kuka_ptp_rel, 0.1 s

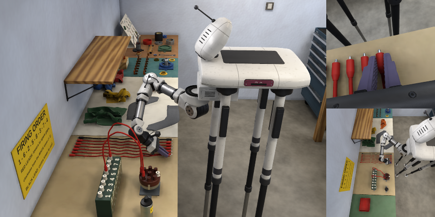R joints 47 99 -115 132 129 -78 67, 403 79 32, -75 0 -66, -1 100 1, 12. Torso joints 666. Base. Camera 344 1630 1202, 4 -87 -49, -100 -5 0

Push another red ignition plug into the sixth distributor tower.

PTP_REL {A1 -1.07, A2 2.33, A3 3.04, A4 1.50, A5 -0.37, A6 1.69, A7 2.65}
GRIP(0.2)
